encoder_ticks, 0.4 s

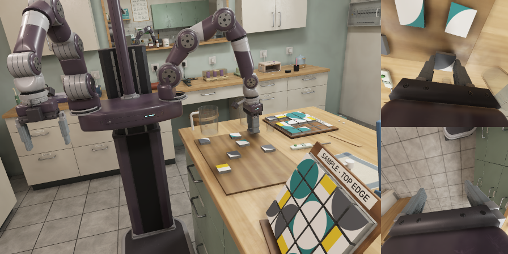R joints 9 9 22 98 0 51 -9, 423 -243 232, 0 0 -100, 0 100 0, 94. L joints 74 34 20 111 -4 12 19, 152 529 44, 0 5 -100, -100 2 0, 45. Torso joints 781. Base. Camera 1226 29 515, -92 18 -35, 22 97 -9
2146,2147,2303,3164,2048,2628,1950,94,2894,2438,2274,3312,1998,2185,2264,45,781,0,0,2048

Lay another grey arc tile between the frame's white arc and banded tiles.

2147,2145,2303,3165,2048,2627,1949,94,2871,2605,2156,3024,2034,2425,2258,39,781,0,0,2048
